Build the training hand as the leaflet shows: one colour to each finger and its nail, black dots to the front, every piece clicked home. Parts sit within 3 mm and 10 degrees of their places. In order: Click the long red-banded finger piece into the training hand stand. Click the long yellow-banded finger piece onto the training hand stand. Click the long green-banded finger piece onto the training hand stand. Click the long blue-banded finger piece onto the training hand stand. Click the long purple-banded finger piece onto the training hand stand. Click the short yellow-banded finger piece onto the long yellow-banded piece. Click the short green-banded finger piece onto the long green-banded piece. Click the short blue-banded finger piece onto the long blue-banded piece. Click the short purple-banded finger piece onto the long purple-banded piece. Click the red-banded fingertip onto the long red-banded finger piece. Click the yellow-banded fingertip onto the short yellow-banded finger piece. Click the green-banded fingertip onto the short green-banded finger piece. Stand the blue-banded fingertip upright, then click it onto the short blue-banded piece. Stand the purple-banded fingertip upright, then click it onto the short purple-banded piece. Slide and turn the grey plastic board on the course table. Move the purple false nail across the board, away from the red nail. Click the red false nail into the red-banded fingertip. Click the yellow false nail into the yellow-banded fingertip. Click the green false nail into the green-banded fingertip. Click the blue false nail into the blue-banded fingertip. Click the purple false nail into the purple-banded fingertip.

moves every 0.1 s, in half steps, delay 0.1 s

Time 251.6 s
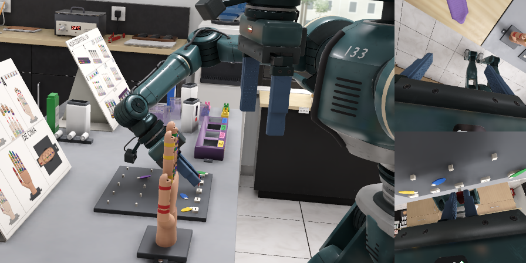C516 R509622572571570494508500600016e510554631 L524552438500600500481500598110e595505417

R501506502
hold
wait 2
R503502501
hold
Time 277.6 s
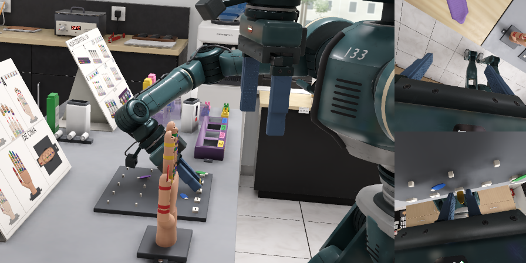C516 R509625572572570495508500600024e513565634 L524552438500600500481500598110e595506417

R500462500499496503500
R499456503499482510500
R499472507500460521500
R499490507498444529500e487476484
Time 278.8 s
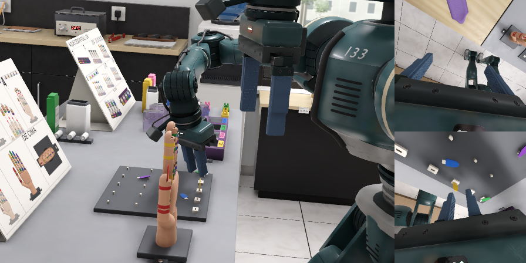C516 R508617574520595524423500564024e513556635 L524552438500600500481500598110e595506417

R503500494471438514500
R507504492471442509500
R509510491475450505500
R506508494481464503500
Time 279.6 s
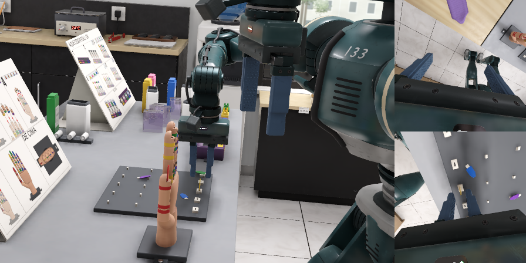C516 R510619572499600500400499508024e521556646 L524552438500600500481500598110e595505417

R498512501499500498497
R498524501499498498500
R498526501500498500496
R500522500
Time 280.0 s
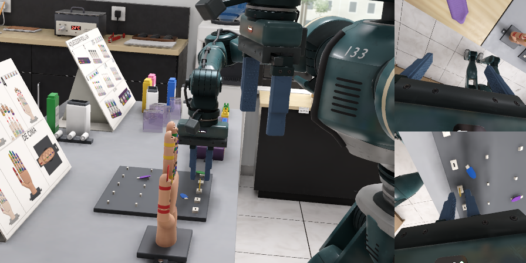C516 R510621572500600500400500507021e522557646 L524552438500600500481500598110e595505417

hold
R500504500
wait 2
R500500500500500500483
hold
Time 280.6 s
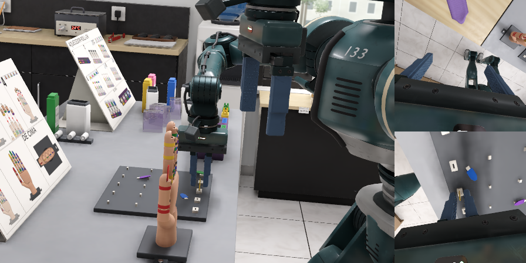C516 R509624572500600500400500507017e521558646 L524552438500600500481500598110e595505417

hold
hold
hold
hold
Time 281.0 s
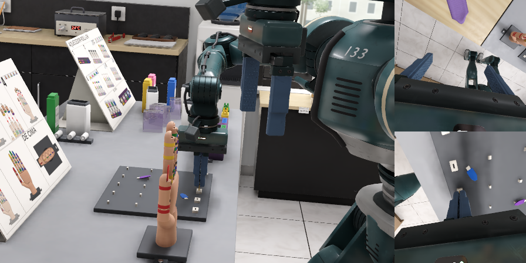C516 R510624572500600500400500507001e521558646 L524552438500600500481500598110e595505417

R500484500
R500456500
R496426489
R491406466
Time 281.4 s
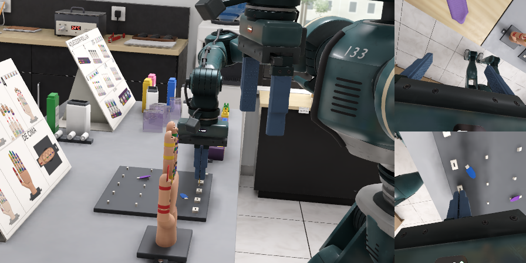C516 R510618572500600500400500507001e522556646 L523552438500600500481500598110e595505417

R487398443e454454450
R484400425500502500500e446448427
R481406412
R478412407
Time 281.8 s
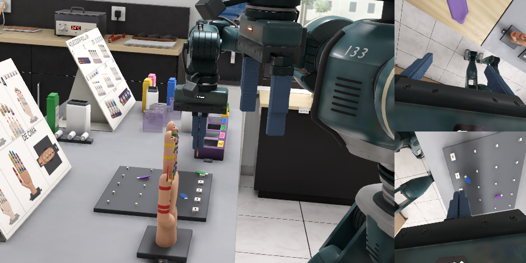C516 R506594557500600500400500507001e511545632 L524552438500600500481500598110e595506417

R478414402
R479420400
R477424396500502500500
R476428394
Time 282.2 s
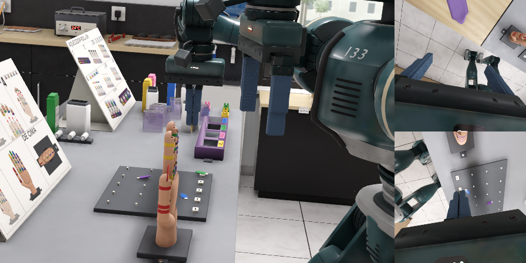C516 R502576535500600500400500508001e503536609 L524552438500600500481500598110e595506417

R474430391e496452388
R475438388e505456385
R476450390499502503500e514464385
R476466394e521476388
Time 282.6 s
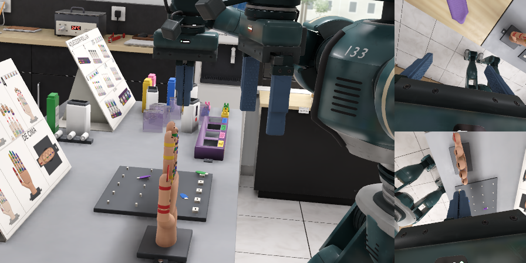C516 R498564515501600501400501509001e503528590 L524552438500600500481500598110e595505417

R479488416e520490412
R485516447e511506449
R491526475
R496516493
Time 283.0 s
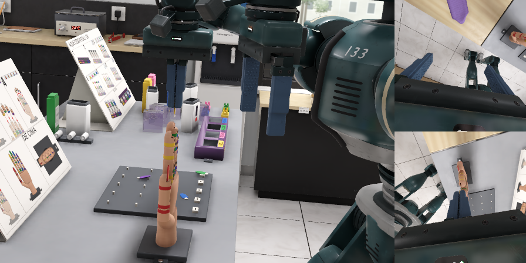C516 R495564499500600501400500509001e507526571 L523552438500600500481500598110e595505417

R497504499
hold
hold
R501512502
R502520504
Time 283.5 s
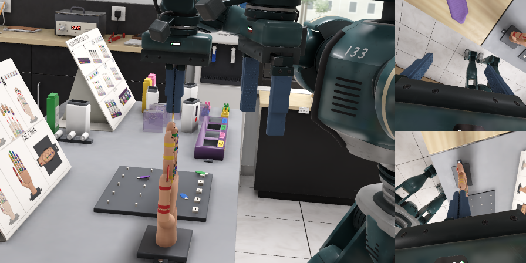C516 R495564499500600500400500509001e507527571 L524552438500600500481500598110e595505417

R502522504
R501518502
R497514499
R497514499
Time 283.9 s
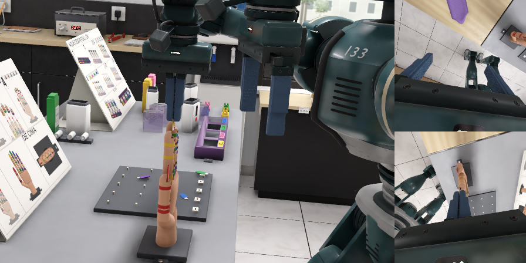C516 R495568499500600500400500509001e506529572 L523552438500600500481500598110e595505417

R497514499
R498514501
R498512501
R498514501
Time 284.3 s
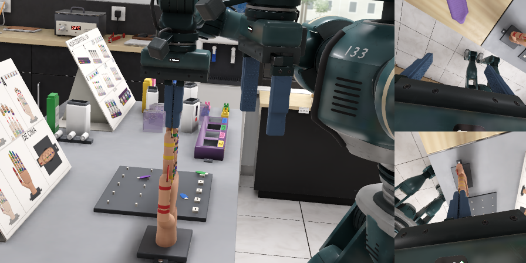C516 R495571499500600500400500509001e506530572 L524552438500600500481500598110e595505417

R500514500
R500514500
R500516500
hold
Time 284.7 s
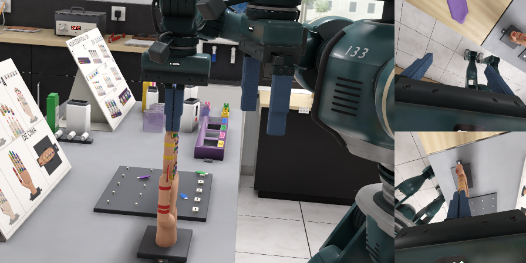C516 R495572499499600500400499509001e505531572 L524552438500600500481500598110e595505417

R498510501
R498506501
R498500501
R498496501
hold
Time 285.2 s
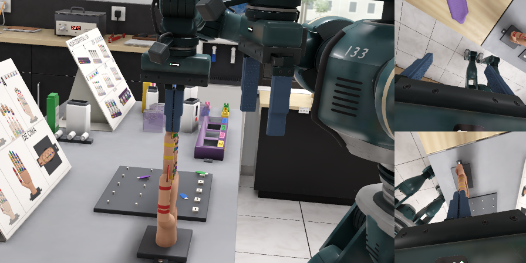C516 R495573499500600500400500509001e505531572 L524552438500600501481500598110e595505417

hold
R500500500
hold
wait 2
R500500500500500500522
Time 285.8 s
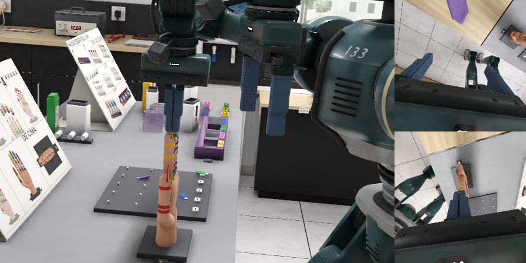C516 R495573499500600500400500509001e505531572 L524552438500600500481500598110e595505417

hold
hold
hold
hold
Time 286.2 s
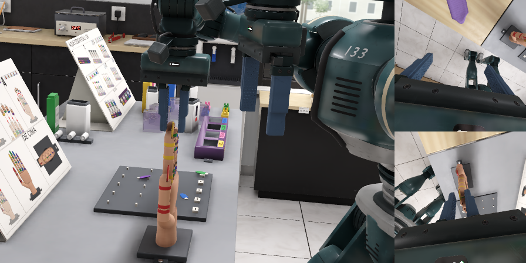C516 R495572499500600500400500509023e505531572 L523552438500600500481500598110e595505417

hold
R499490503
R500466509
R503456530
R506478570
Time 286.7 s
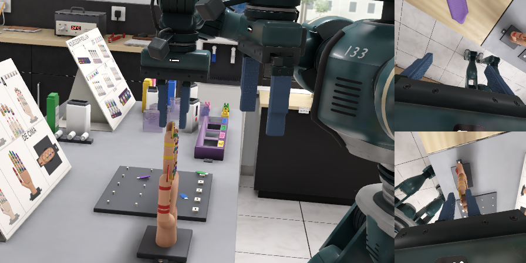C516 R495569500500600500400500509023e505530573 L523552438500600500481500598110e595505417

R508508603
R510530618497496499500e486520624
R511540620495490498500
R513546616488480500500
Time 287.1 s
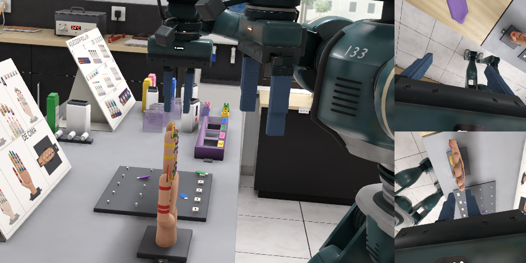C516 R496569519499600499400499508023e502531593 L523552438500600501481499598110e595505417

R512548614481472499500
R513550611476464497500
R515554610474458494500
R516554608470452491500e579554639
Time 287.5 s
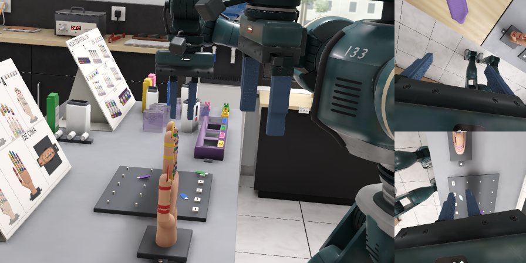C516 R498579543501599486401499489023e507543623 L523552438500600501481499598110e595506417

R517554605469450490500
R518556607470450487500
R519558608471450484500
R519558606472450481500
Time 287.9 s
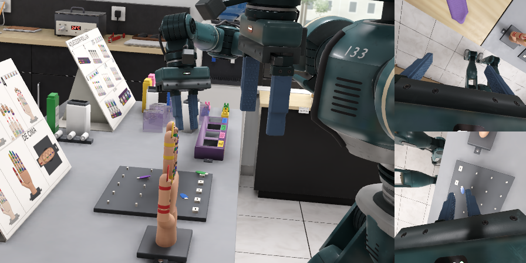C516 R501591566517593467411500455023e525553650 L524552438500600501481499598110e595505417

R519560606476452481500
R518566604478454480500
R518570600480458481500
R516570587486466483500
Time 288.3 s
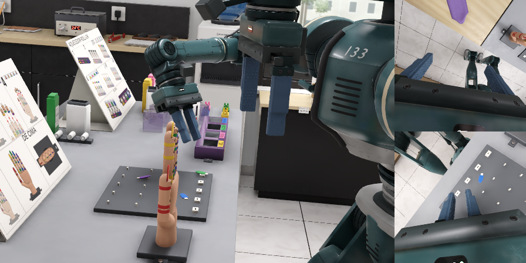C516 R505604589542582461432500427023e539557660 L524552438500600501481499598110e595505417

R512566567491474487500
R510560538493482492500
R509546516498488496500
R505524504
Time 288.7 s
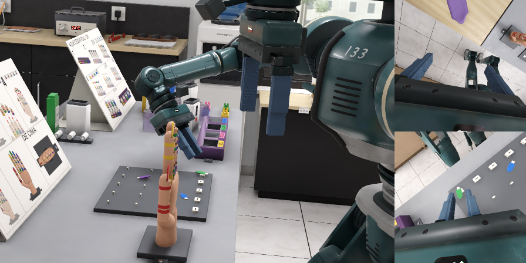C516 R507618603558573464447499415023e540561660 L523552438500600500481500598110e595505417

hold
hold
hold
hold
R503508496
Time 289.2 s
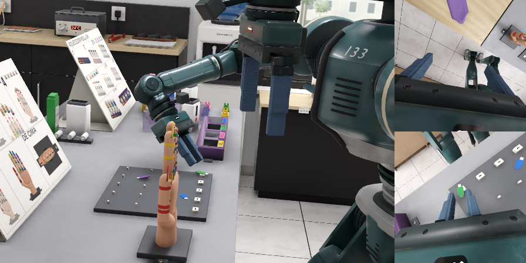C516 R508621604559573466450500414023e539562659 L524552438500600500481500598110e595505417

R508516493500498500500
R511518492e497498499
R511518492
R511514494
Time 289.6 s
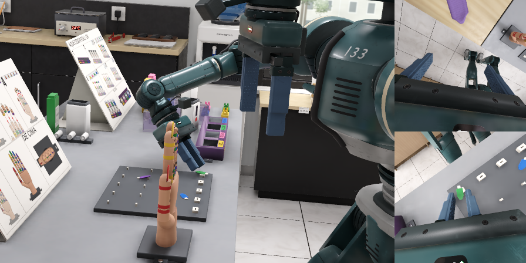C516 R510624602559573466450500413023e539563659 L524552438500600500481500598110e595506417

R509510495
hold
R502502499
hold
hold
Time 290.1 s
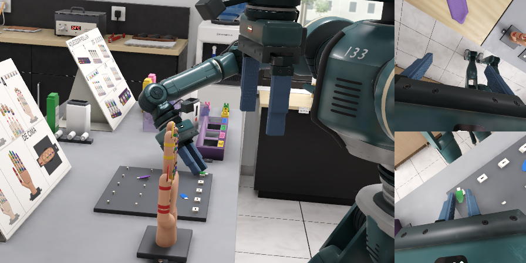C516 R511626601559573466450500413023e539563659 L523552438500600500481500598110e595506417

R500500500500500500497
hold
R500500500500500500497
hold
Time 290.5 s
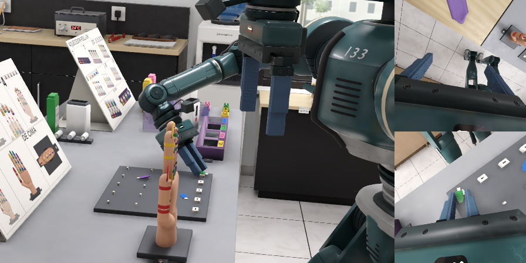C516 R511626601559573466450500413017e539563659 L524552438500600500481500598110e595506417

R498500501500500500497
hold
R500500500500500500497
hold
R500498500500500500497
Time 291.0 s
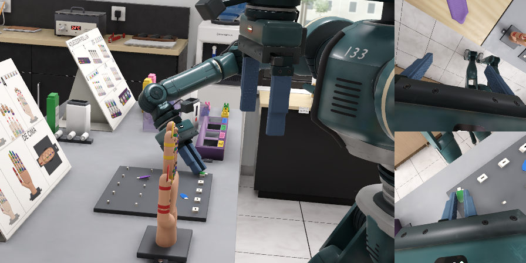C516 R511626601559573466450500413015e539563659 L524552438500600500481500598110e595506417

R499482494502508504497
R495468487505516509497
R493472479513532516497
R488482474518546520500
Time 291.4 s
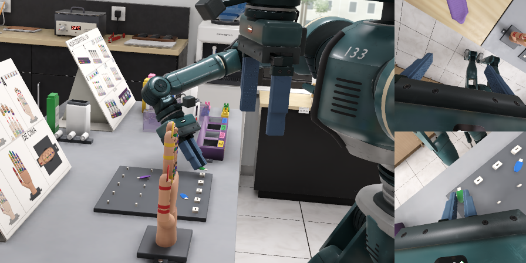C516 R510622600553577464443500418014e541561661 L524552438500600500481500598110e595506417

R487490475520552521497
R487494480523554521500
R488496482526554518500
R490498482528554514500
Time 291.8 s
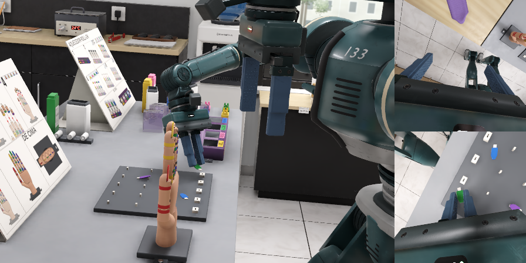C516 R508620595525589462416500445014e548556665 L524552438500600500481500598110e595506417

R490498485529554511500
R492498489531554510500
R494498489531554506500
R494498489531554503500
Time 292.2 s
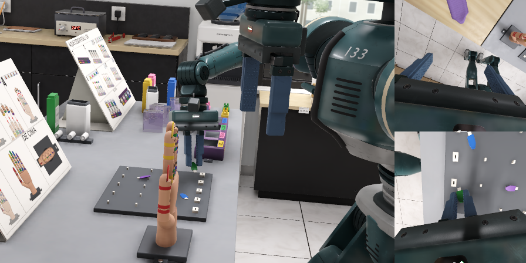C516 R506619592504597477402500482014e549556665 L524552438500600500481500598110e595506417

R495498491532554501500
R497498490532554496500e441516468
R500498491530554493500e436514458
R501500490531554490500e436516455
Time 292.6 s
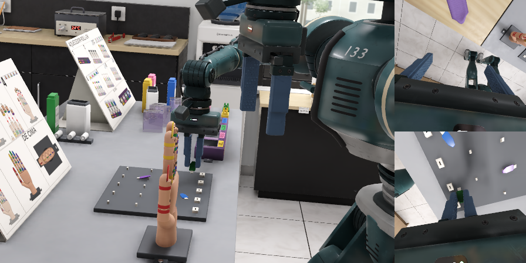C516 R505619590500600499402500522014e539559660 L524552438500600500481500598110e595505417

R503500489530554488500e439518451
R503496489529554486500e444512451
R505496488527554483500
R506496485525554479500
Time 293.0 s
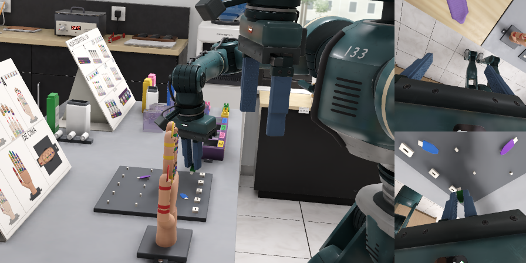C516 R506618587516597519422500562014e524563647 L524552438500600500481500598110e595505417

R506498483521554477500e462496459
R508498482519554476500e466476466
R507498480518554474500e472484470
R505498477514554472500e480506472
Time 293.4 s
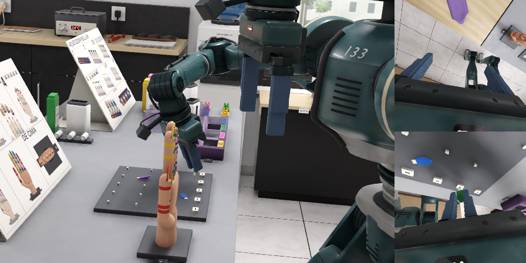C516 R508618584538590523448500586014e518561641 L524552438500600500481500598110e595505417

R506498474511554471500e489516481
R507500471509554470500e491514484
R507504467504554470500
R504508466502550471500
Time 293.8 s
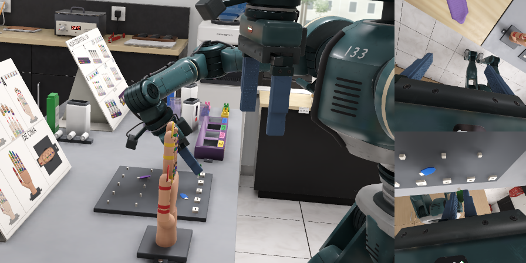C516 R509618578563577509486500599014e514563636 L524552438500600500481500598110e595505417

R502518474500534479500
R499526482500516491500
R500520491499506498500
hold
